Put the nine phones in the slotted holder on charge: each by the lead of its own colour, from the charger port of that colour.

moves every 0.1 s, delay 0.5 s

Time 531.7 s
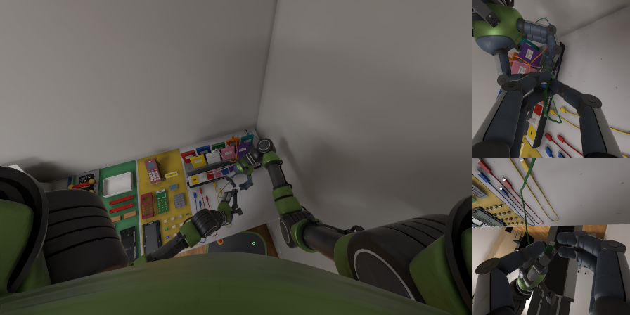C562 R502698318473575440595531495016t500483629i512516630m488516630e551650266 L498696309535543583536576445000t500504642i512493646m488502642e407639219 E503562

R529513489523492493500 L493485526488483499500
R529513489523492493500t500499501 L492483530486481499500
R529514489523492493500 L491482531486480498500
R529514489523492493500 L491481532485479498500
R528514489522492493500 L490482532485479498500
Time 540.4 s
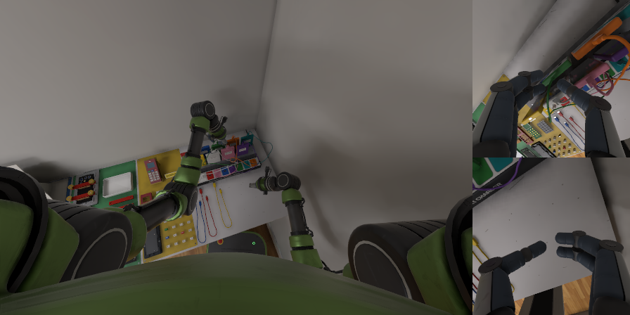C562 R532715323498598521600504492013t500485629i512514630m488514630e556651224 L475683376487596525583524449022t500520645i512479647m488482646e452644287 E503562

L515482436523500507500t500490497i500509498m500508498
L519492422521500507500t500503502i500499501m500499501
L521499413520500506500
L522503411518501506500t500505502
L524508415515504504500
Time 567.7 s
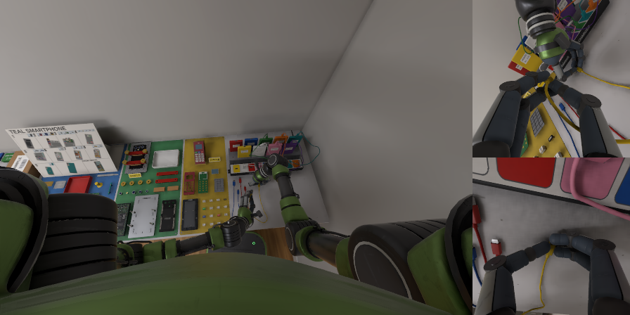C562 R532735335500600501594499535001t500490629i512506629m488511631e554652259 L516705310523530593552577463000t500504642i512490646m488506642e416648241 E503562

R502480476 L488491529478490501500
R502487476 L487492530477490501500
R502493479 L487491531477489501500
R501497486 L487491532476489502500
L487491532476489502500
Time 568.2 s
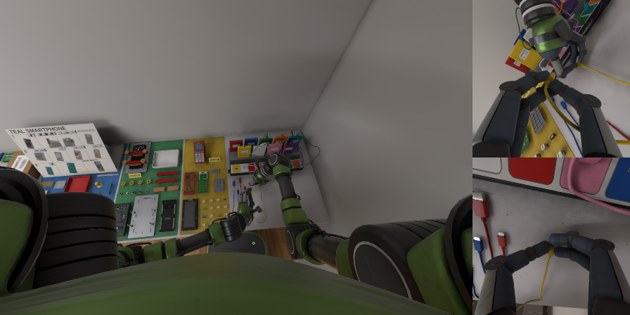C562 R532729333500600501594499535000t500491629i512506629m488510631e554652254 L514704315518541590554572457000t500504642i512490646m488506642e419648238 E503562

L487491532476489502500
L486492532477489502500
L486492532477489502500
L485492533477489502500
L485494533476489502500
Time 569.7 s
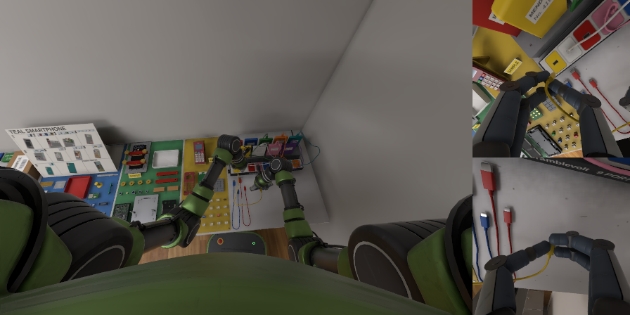C562 R532725325500600501594499535000t500491629i512506629m488510631e554653246 L499706350490597523572523435000t500504642i512490646m488506642e455649272 E503562

hold
hold
L502504500500500499500
L505509500499500499500
L505513500
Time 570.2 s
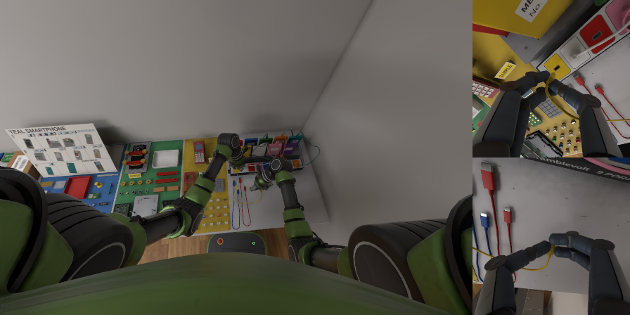C562 R532725325500600501594499535000t500491629i512506629m488510631e555653246 L498713353489598518572520434000t500504642i512490646m488506642e456648275 E503562

L503513500
L501512499
L500510499
L500508499
L500506498
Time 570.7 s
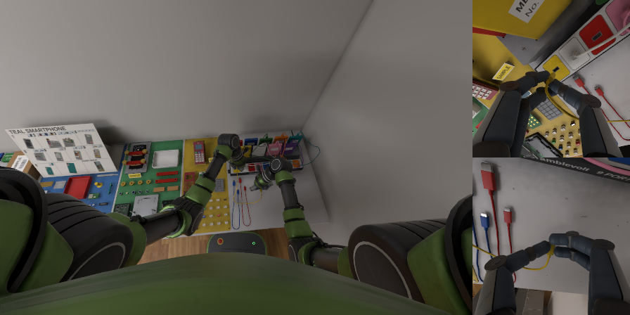C562 R532725325500600501594499535000t500491629i512506629m488510631e555653246 L500715353490598518572519434000t500504642i512490646m488506642e457648276 E503562

L500505498
L500504499
L499503499501500497500
L499502499501500493500
L498501499501500490500
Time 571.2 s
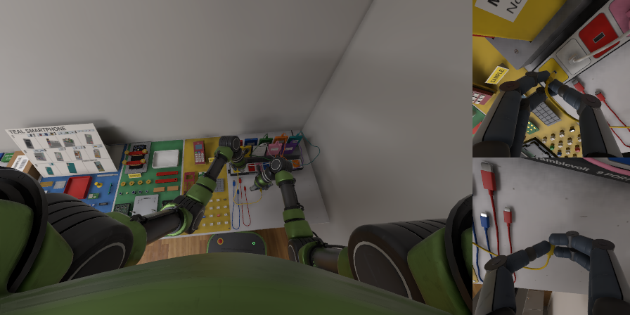C562 R532725325500600501594499535000t500491629i512506629m488510631e555653246 L500719353490598517572519434000t500504642i512490646m488506642e457648277 E503562

L498501499501500488500
hold
hold
hold
hold
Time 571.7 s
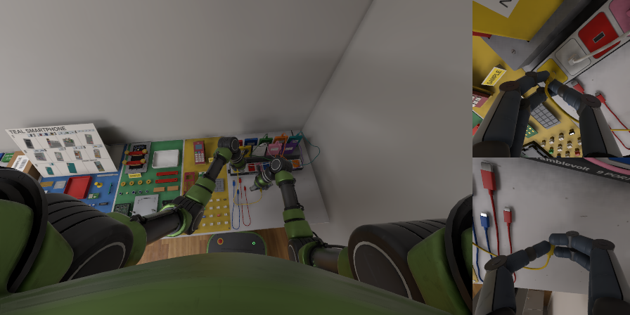C562 R532725325500600501594499535000t500491629i512506629m488510631e555653246 L500720353495598518573516434000t500503642i512489646m488506642e456648276 E503562

hold
L500502499
R500499499 L500504499
L499508499
L499513499
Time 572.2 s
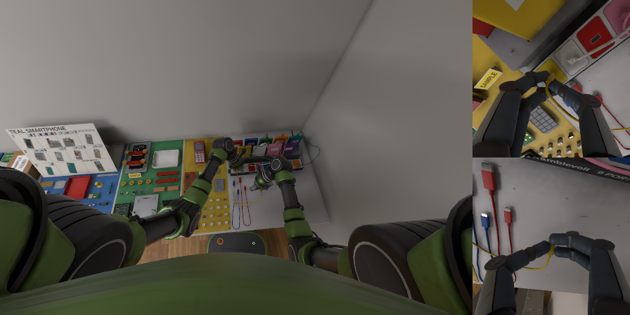C562 R533725325500600501594499535000t500491629i512506629m488510631e555653246 L500720353502598519574511434000t500503642i512489646m488506642e454649275 E503562

L498516499t500472480i500532482
Rt500502499m500495497 L498517500
L498515500
L497514500
hold
hold
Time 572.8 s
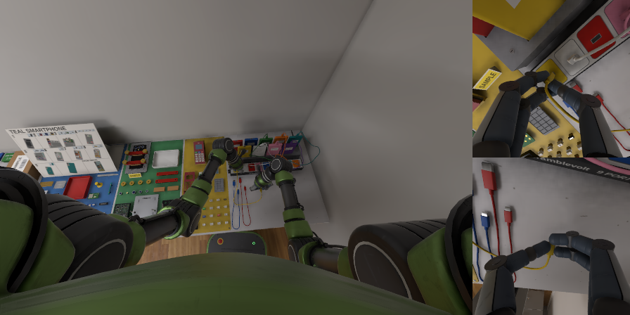C562 R533725325500600501594499535000t500491629i512506629m488510631e555653247 L500721353503598519574511434000t500503641i512489646m488506642e454649276 E503562

hold
L497508501
L498504500
L498501500
L499498500
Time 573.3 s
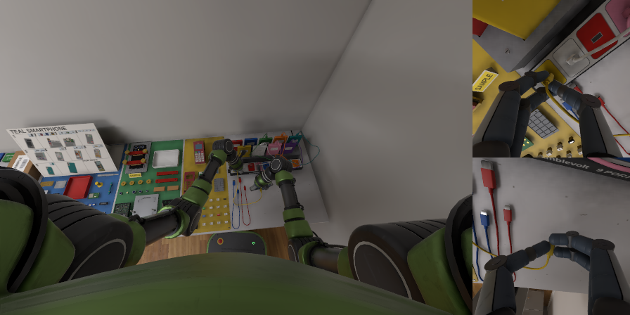C562 R532725326500600501594499535001t500490629i512506629m488510631e554653248 L500723354503598520574511434000t500502640i512489646m488507641e454649277 E503562

L499497500
L499497500
hold
hold
hold
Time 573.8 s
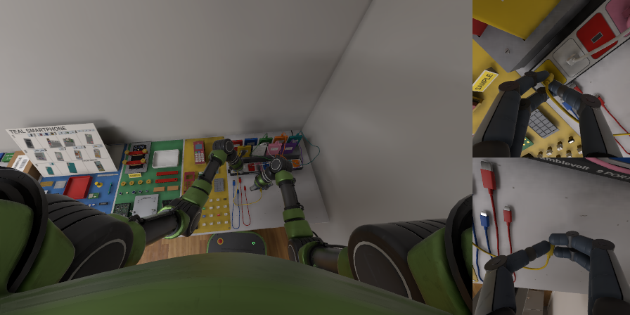C562 R532725325500600501594499535001t500490629i512506629m488510631e554653247 L500723353503598519574511433000t500502641i512489646m488507641e454649275 E503562

L498499501t500478486i500525488m500512492
L497500502t500492496i500509497m500504498
Lt500501500i500499500m500499500
L497499501t500502500i500498500m500498500
L497498501t500503500i500496500m500498500
L498495501t500499499i500500499m500500499
L499491500t500504500i500496499m500494500
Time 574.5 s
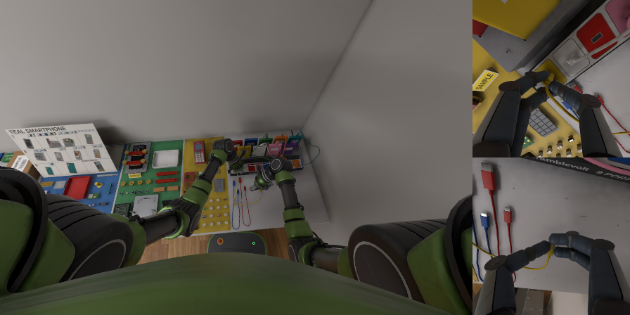C562 R532725325500600501594499535001t500490629i512506629m488510631e554653246 L500722353503598518574511433000t500502641i512489647m488507641e454649275 E503562

L499485500t500512503i500493500m500479504
L500474498501500500500t500514503i500493500m500476505
L500463495503500500500t500512504i500499500m500479506
L501454488506501500500t500510502i500498500m500485503
L503449481510503500500m500492502
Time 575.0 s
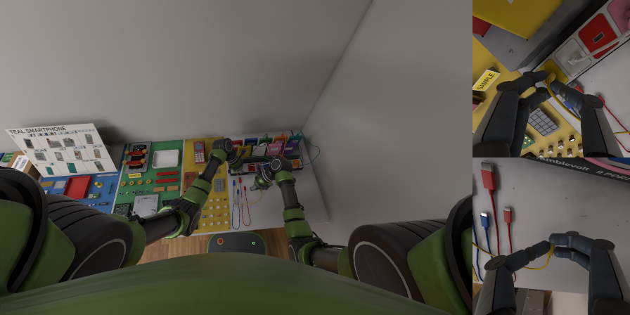C562 R532725325500600501594499535001t500490629i512506629m488510631e555653246 L499722353503598518574510434000t500506641i512486647m488506641e454649275 E503562

L506455470514508500500t500504501
L509464461518513500500
L512475453520517501500
L514481449522520501500
L515484447523521501500
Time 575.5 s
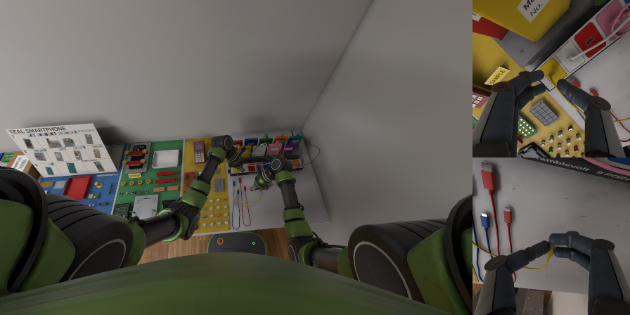C562 R532725325500600501594499535001t500490629i512506629m488510631e555653246 L499710352503597522574513434021t500520645i512480647m488482646e452650269 E503562

L515486446524522500500
L514486446524522500500
L514486447524522500500
R499497498498502501500 L514486447524522500500
R498494497495504502500 L514486448524522500500
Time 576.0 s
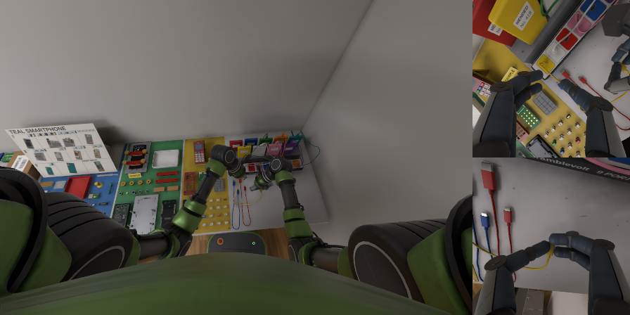C562 R532725325500600501594499535001t500490629i512506629m488510631e555653246 L504698337509589544560531426027t500523645i512479647m488479647e444653249 E503562

R496488496491508505500m500496498 L514487449523522500500
R494482495487511507500 L514488453522521500500
R493478493485514508500 L514493464519518500500
R492476493483515509500 L515499478515514500500
R492475492482516510500 L513504492
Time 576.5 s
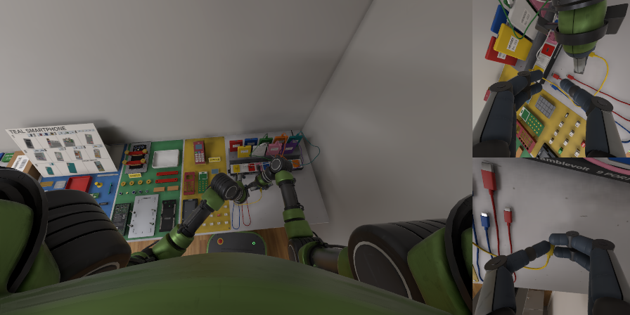C562 R532725325500600500594500534001t500490629i512506629m488510631e555653247 L510692317524572565538555426027t500523645i512479647m488479647e426649233 E503562

R492475492482516510500 L511506501
R493475492481516510500 L506505504
R492475492481516510500
R492475492481516510500
R492475491482516510500
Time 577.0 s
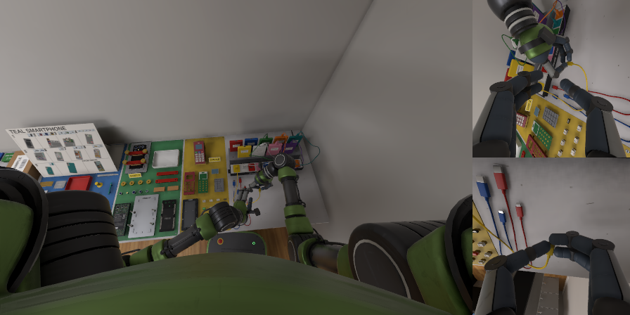C562 R530718323489598483597514518001t500490629i512506629m488510631e555653250 L516689303541553574521573435027t500523645i512479647m488479647e413646233 E503562

R492475491482516510500 L500500499
R493477491483515509500
R494481492486512508500
R496486494489509506500
R497491496
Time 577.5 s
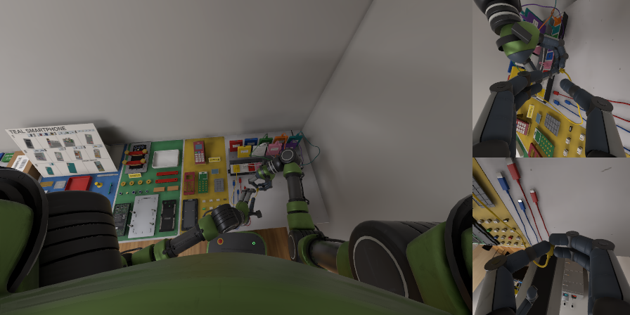C562 R526708320471589464596528491001t500490629i512506629m488510631e555652252 L517690304543551574520575437027t500523645i512479647m488479647e414646234 E503562

hold
hold
hold
R500499499500501500500
hold
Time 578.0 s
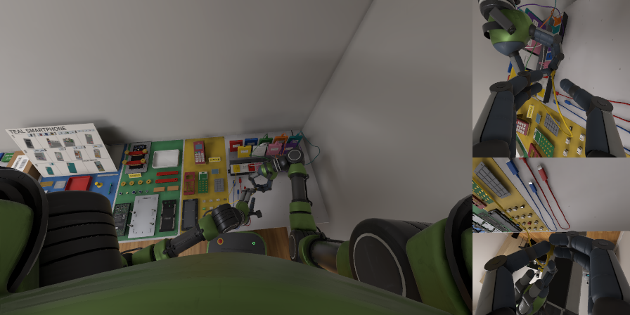C562 R523700317455577454589534469001t500490629i512506629m488510631e556652251 L518690304543552574520575437027t500523645i512479647m488479647e414646234 E503562

hold
L501502502500499500500
L502505505499497499500
L504509511498494498500
L505512514497492497500
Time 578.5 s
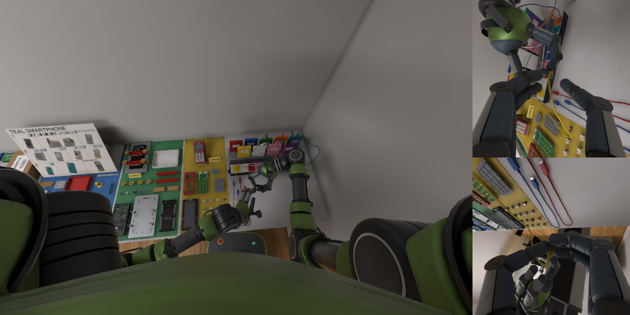C562 R523699317453575454588534467001t500490629i512506629m488510631e556652251 L518690304543552574520575437027t500523645i512479647m488479647e414646234 E503562

L505512515498493498500
L505511514
L503508510
L502506507
L501503504
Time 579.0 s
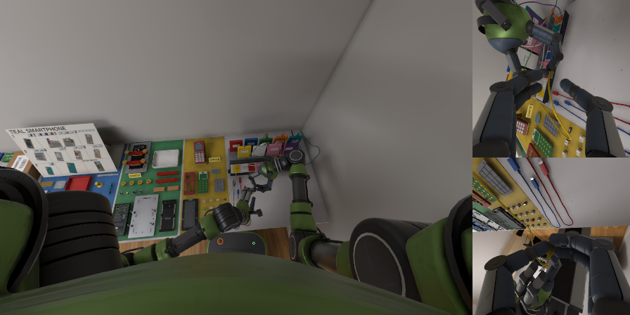C562 R523699317453575454588534467001t500490629i512506629m488510631e556652251 L518692307541552575523574436027t500523645i512479647m488479647e417647234 E503562

hold
hold
Rt500503498m500497499 Lt500496500i500504500m500505500
L500500499t500495500i500505500
Li500505500m500506500
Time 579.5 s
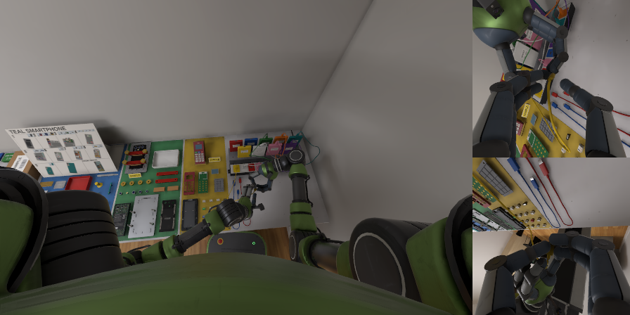C562 R523699317453575454588534467001t500490629i512506629m488510631e556652251 L520696311538553576527572437027t500523645i512479647m488479647e420648235 E503562

Lt500495500i500505500m500506500
Lt500495500i500506500m500506500
Lt500495500i500506500m500506500
Lt500495500i500506500m500506500
Lt500495500i500506499m500506499
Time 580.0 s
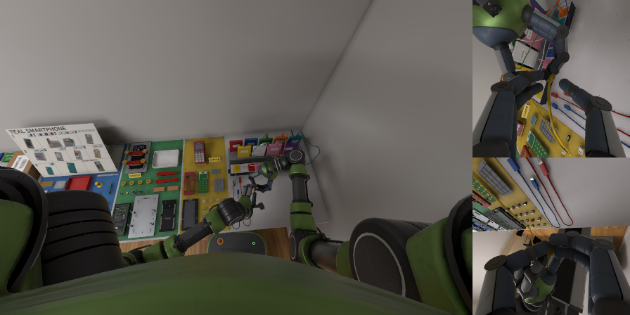C562 R523699317453575454588534467000t500491629i512506629m488510631e556652251 L520696312538552576527572437020t500519645i512481647m488482647e421648235 E503562

Lt500495500i500506499m500506499
Lt500495500i500506500m500505500
Rt500502499 Lt500495500i500505500
Rt500501500m500499500 Lt500493497i500505498m500504498
Rt500499500i500501500m500501500 Lt500480488i500517491m500515492
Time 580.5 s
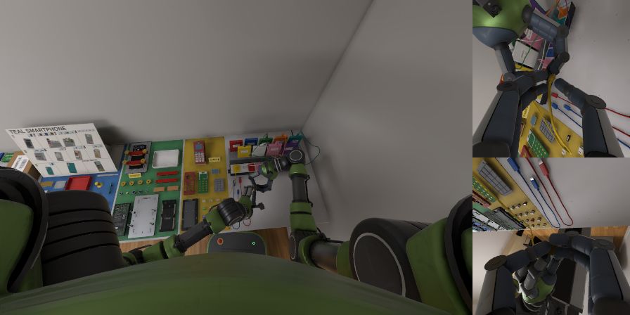C562 R523699317453575454588534467000t500491629i512506629m488511631e556652251 L520696312538552576527572437006t500512645i512488647m488490647e421648235 E503562

Rt500498500i500502500m500502500 Lt500469476i500527483m500524484
Rt500496500i500504500m500504500 Lt500468475i500530481m500524484
Rt500495500i500505500m500505500 Lt500469477i500531480m500522485
Rt500492501i500509501m500505500 Lt500471479i500532480
Lt500472480m500520487
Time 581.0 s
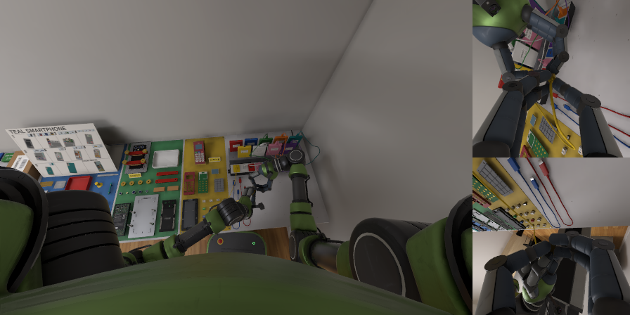C562 R523699317453575454588534467000t500491629i512506629m488511631e556652251 L520696312538553576527572437000t500508646i512492647m488497646e421648235 E503562

Rt500496500m500502499
Rt500499500i500503501
R500499500
R502498503
R504497505
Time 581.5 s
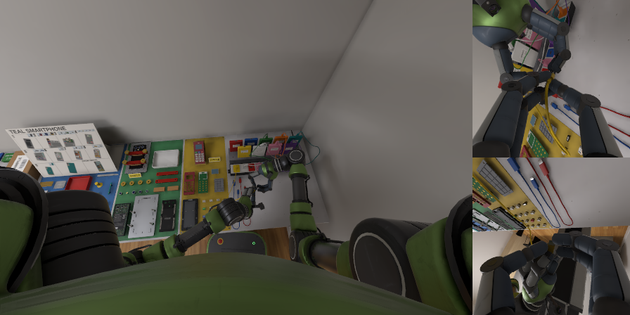C562 R523699317453575454588534467013t500484629i512512629m488516631e556652251 L520696312538553576527572437000t500503642i512492647m488503642e421649235 E503562

R505497505
R503498503
Lt500472481i500533479
hold
hold
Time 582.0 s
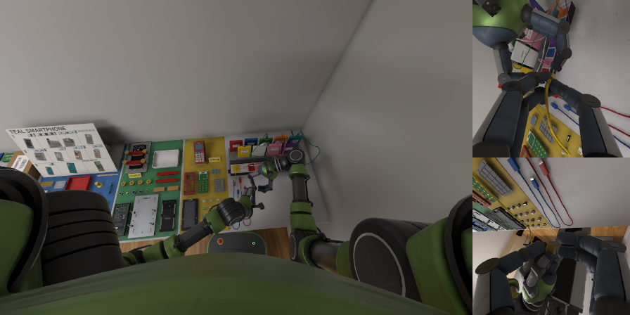C562 R523699317453575454588534467018t500482629i512517630m488517630e556652252 L520696312538553576527572437000t500503642i512492647m488504642e421649235 E503562

hold
hold
R502498502t500501500i500499500
R506497504t500503498i500498499m500498499 L500499500499499500500
R513495502500503500500t500501500i500499500m500499500 L500497503498498500500
R521495495500507500500t500503499i500498500m500498500 L499495507497495500500t500473482i500533478
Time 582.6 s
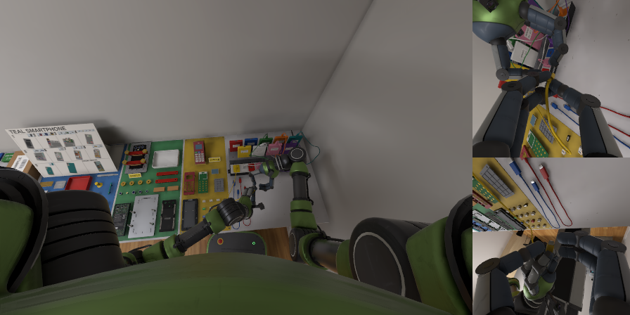C562 R524699318453575454588534467018t500482629i512517630m488517630e556652253 L520696312538553576527572437000t500503642i512492647m488504642e421648235 E503562

R529496481500514500500i500498499m500498499 L498490516494491500500
R534497467500518500500t500501500i500499500m500499500 L497486523491487499500
R536499457501521500500t500502499i500498499m500498499 L496483530488483499500
R535500455502520499500t500500501i500500501m500500501 L495481533487481500500
R529502464504513496500 L494480536486480500500
R522504475506504493500t500499501i500501501m500500501 L494479538486480500500i500534477
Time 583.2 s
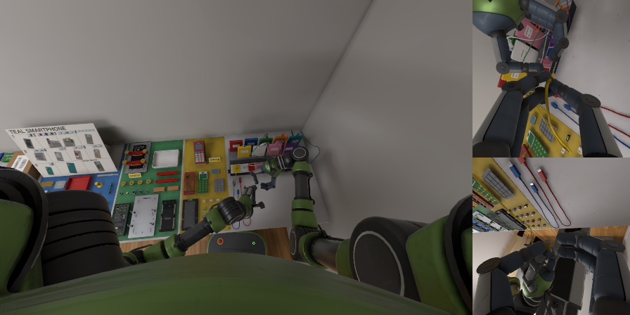C562 R529697319451575456586534463014t500484629i512515630m488516630e556652251 L520696313536554576529571436000t500504642i512492646m488504642e423649235 E503562

R515507489509495490500 L494479539486480500500
R510509498511489488500 L494480539486480500500
R507510504513485487500 L494480538486480500500
R506511504513484487500 L494480537486480500500
R505510505513483486500 L494479538486480500500
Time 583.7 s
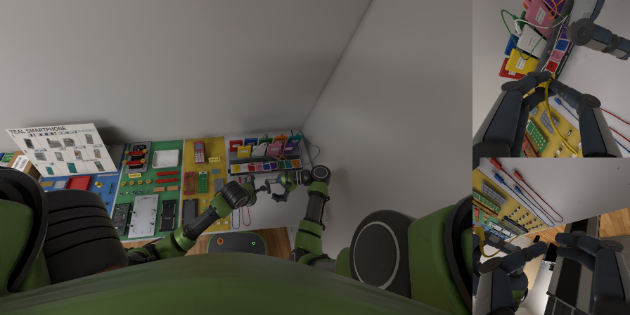C562 R541697305443577471576535445012t500485629i512514630m488515630e549652233 L518689326519566573544560433000t500504642i512492646m488504642e435652242 E503562

R505510505513483486500 L493480539486481499500
R505510505514483486500 L492484543484484499500
R505511505514483486500 L491489548482488499500t500474483i500534476
R505511505514483486500 L489495553481493499500
R505511505513483486500 L488499554480497499500
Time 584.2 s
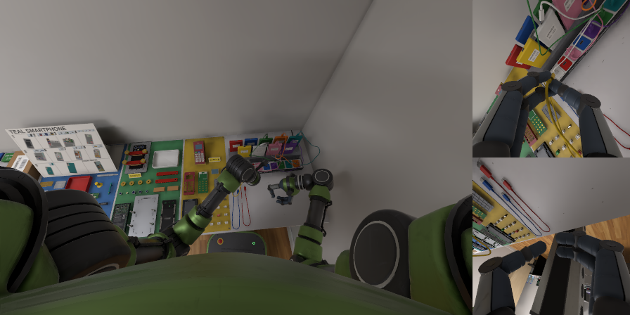C562 R545702304460589476588529462013t500485629i512514631m488514631e550652231 L515682340501579561561548437000t500504642i512492646m488504642e450652256 E503562

R505510504513483487500 L489505548481499499500
R505510504512484487500 L491509539483500499500
R504508503510487489500 L494511526487500499500
R503506502508490492500 L496510515491500499500
L498507506495500499500
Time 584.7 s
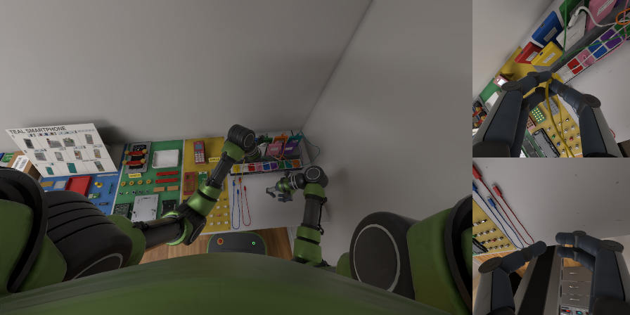C562 R548706307482598487598516487013t500485629i512514631m488514631e550652229 L512678357493591541573533440000t500504643i512492646m488504642e461647278 E503562

hold
hold
hold
Lt500474484i500535475
hold
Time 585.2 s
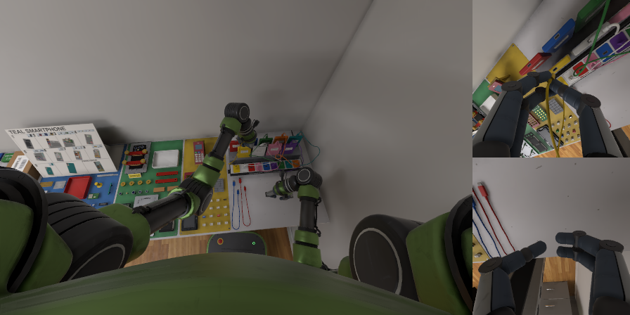C562 R550710308499600498600502507013t500485629i512514631m488514631e551651225 L510682370493597523573520435000t500504643i512492646m488504642e464640292 E503562

hold
hold
hold
L501502498501501500500
L502505499502502500500
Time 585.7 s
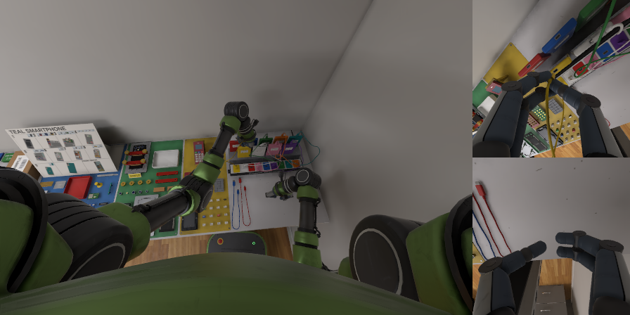C562 R551710309500600500600500508013t500485629i512514631m488514631e551651226 L510683370494597521573519435000t500504643i512492646m488504642e464640292 E503562

L502507499
L501509499
L500509499
L500508499
L499507499
L499506499
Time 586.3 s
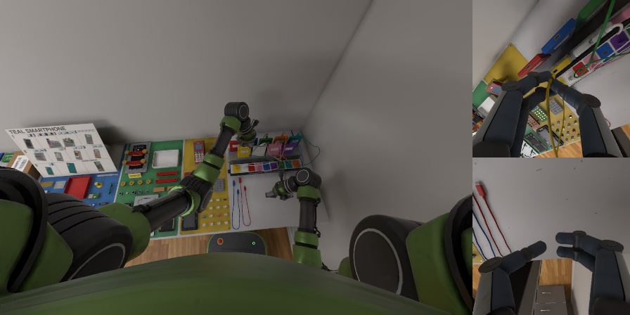C562 R551710309499600500600501508013t500485629i512514631m488514631e551651226 L510684370494597523573520434000t500504643i512492646m488504642e464640292 E503562

L499507499
L499507499
L499510498
L499513498
L498516498
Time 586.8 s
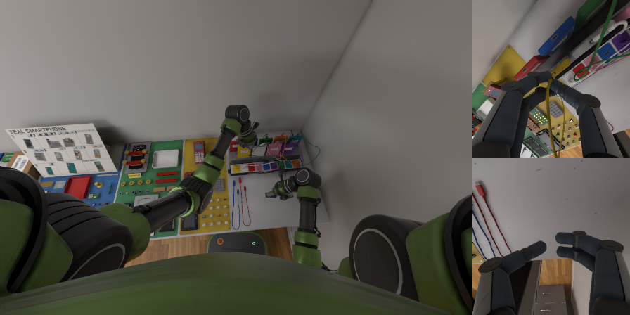C562 R551710309499600500600501508013t500485629i512514631m488514631e551651226 L511687370494597523572520434000t500504643i512492646m488504642e464641291 E503562

L498517498t500475485i500535474
L498517499
Lt500470478i500529484
hold
hold
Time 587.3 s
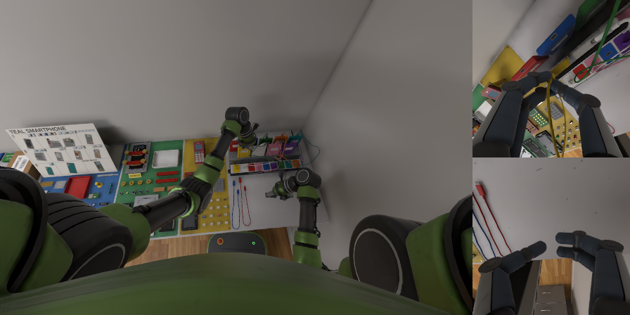C562 R551710309499600500600501508013t500485629i512514631m488514631e551651226 L511689371494597524572520434000t500504643i512492646m488504642e464641292 E503562

hold
L496511499t500474482i500533482
hold
hold
hold
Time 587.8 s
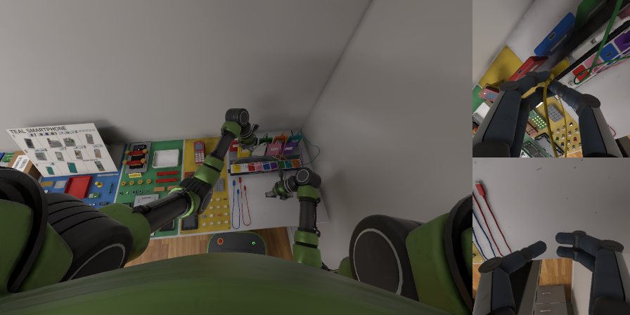C562 R551710310499600500600501508013t500485629i512514631m488514631e551651227 L511691371495597524572520434000t500500640i512489647m488506641e464641292 E503562

L496506499
L497501499
L497498499
L498495499
L499494499
hold
L500495499
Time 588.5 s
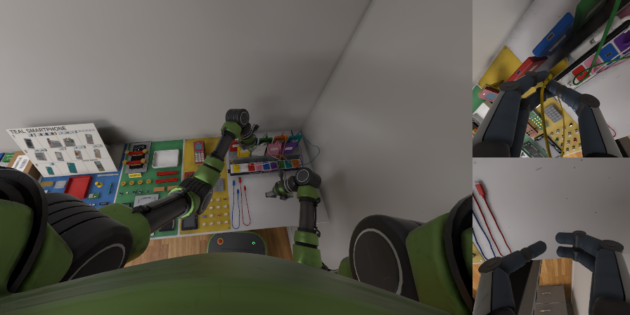C562 R551710310499600500600501508013t500485629i512514631m488514631e551651227 L511691371495597524572521434000t500500640i512489647m488506640e464641292 E503562

hold
hold
hold
hold
R500500501503500499500 L499501499
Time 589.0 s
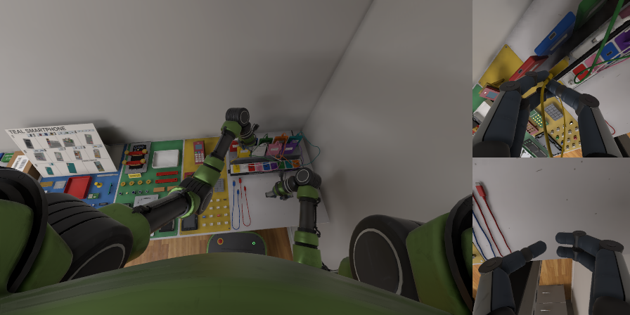C562 R551710309499600500600501508013t500485629i512514631m488514631e551651225 L511690370494597523572520434000t500500640i512488647m488506640e464641291 E503562

R500499503506501499500 L499503499t500480486i500526486m500512492
R501499507512502499500 L498502500t500493496i500510497m500504498
R503498512517503499500 L497501501t500501500i500499500m500499500
R504499515521503499500 L497499501t500502500i500498500m500499500
R504499517523504499500 L497498500t500503500i500497499m500498499
R504498518525504499500 L498497500t500504500i500496499m500497500
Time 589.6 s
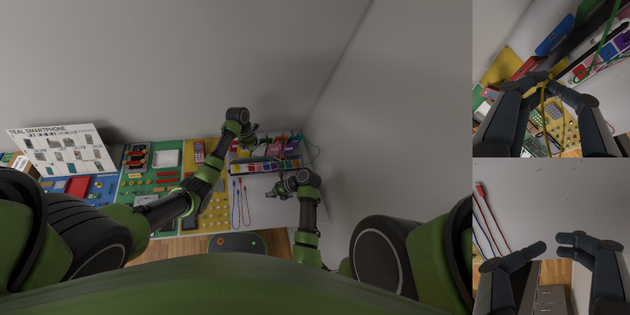C562 R551710309500600501600500508013t500485629i512514631m488514631e551651225 L511690370494597523572520434000t500500640i512488648m488506640e464641291 E503562

R505498519525504499500 L498494500t500505502i500497499m500491502
R505498518525504499500 L499491499t500515504i500492499m500480505
R505499518525504499500 L499486499t500517505i500495500m500477506
R505499518526504499500 L500476499502500500500t500518504i500497499m500477506
R505499518526504498500 L502464499505500501500t500510502i500501500m500487503
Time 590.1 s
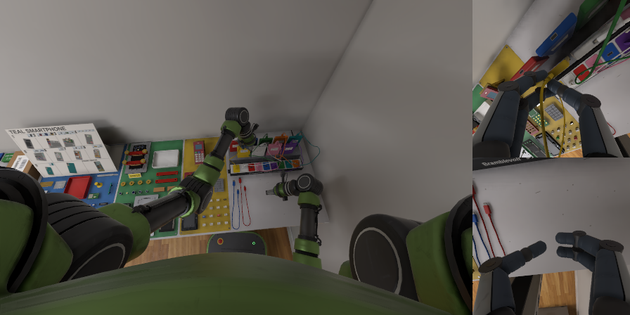C562 R552710315501597524600498504013t500485629i512514631m488514631e548649218 L510690371494597523572520434000t500503641i512485648m488504641e464641292 E503562

R505499519526504498500 L508455500509500503500t500512501i500494500m500487502
R505499518525504498500 L516452500510500505500t500510501i500492500m500489501
R505499519525504499500 L532460502508499509500
R505500519525504499500 L546473504504498513500i500496500m500496500
R505500519525504499500 L555489505499498516500t500501500
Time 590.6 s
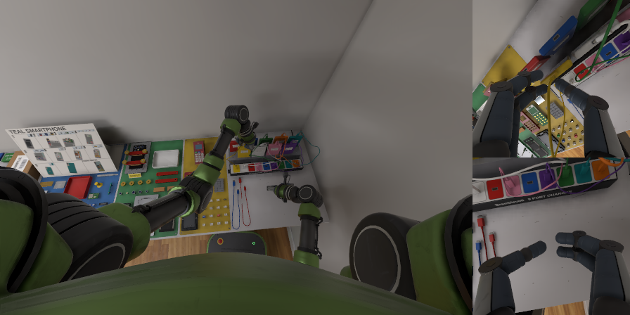C562 R554709323504584554600496498013t500485629i512514631m488514631e545646210 L510685371494597524572521434020t500519645i512479647m488483646e464640292 E503562

R505501519525504499500 L556502504494498517500
R505500519525504499500 L546514502491499515500
R505500519525504499500 L533521500489499511500
R505500519525504498500 L519522498489499507500
R504500517523504498500 L509518498491499504500
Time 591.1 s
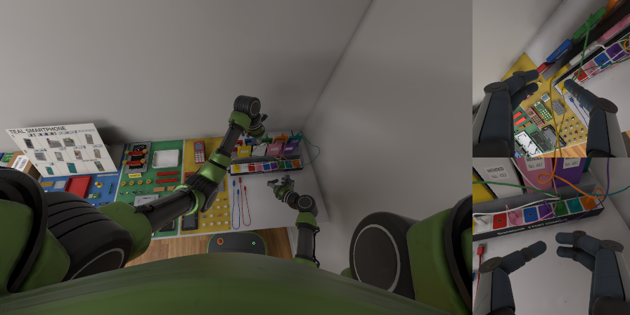C562 R556708332509561578600496491013t500485629i512514631m488514631e544645209 L520670372484593533570534437040t500529646i512472647m488472647e475635296 E503562

R503500514519504498500 L503512498494500502500
R502499510514503499500
R502499506509502499500
hold
hold
